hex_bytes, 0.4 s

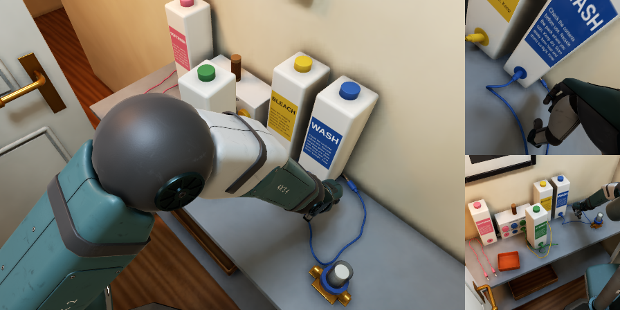R 208 694 347, 4 100 -7, 78 1 62, 22, tips 17 21 106, 17 73 108, 6 44 74. Base. Camera 760, -1 80 60, 100 1 0

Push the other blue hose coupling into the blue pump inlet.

6E4A3D8506FFB1BC98C45800800800800800800800800800800800800
